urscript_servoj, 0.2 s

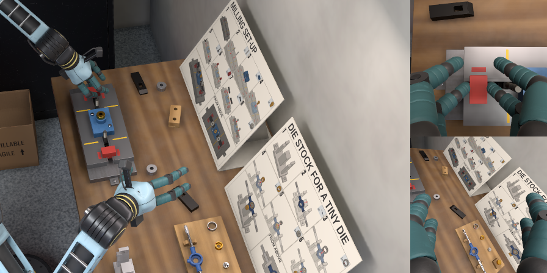R joints 18 33 24 129 -98 91 -132, 465 -246 1199, 63 66 -40, 77 -50 39, 112, tips 19 -66 131, 19 66 131, -19 66 131, -19 -66 131. L joints 83 86 -107 135 -138 57 -25, 433 298 936, 53 0 -85, 0 -100 -1, 36, tips 19 26 131, 19 -26 131, -19 -17 130, -19 17 130. Torso joints 743. Base. Camera 224 -1083 2387, 24 60 -76, 96 -28 8
servoj([0.3170, 0.5781, 0.4267, 2.2430, -1.7106, 1.5911, -2.3036]) # right
rq_move(0) # right
set_thumb([0.019, -0.066, 0.131]) # right
set_index([0.019, 0.066, 0.131]) # right
set_middle([-0.019, 0.066, 0.131]) # right
set_ring([-0.019, -0.066, 0.131]) # right
servoj([1.4439, 1.5034, -1.8653, 2.3629, -2.4138, 0.9885, -0.4426]) # left
rq_move(174) # left
set_thumb([0.019, 0.026, 0.131]) # left
set_index([0.019, -0.026, 0.131]) # left
set_middle([-0.019, -0.017, 0.130]) # left
set_ring([-0.019, 0.017, 0.130]) # left
set_torso([0.743])
set_base([0.000, 0.000, 0.0000])

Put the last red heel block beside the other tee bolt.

servoj([1.4376, 1.5017, -1.8687, 2.3584, -2.4225, 0.9790, -0.4268]) # left
set_middle([-0.019, -0.002, 0.123]) # left
set_ring([-0.019, 0.002, 0.123]) # left
set_base([0.000, 0.000, 0.0001])
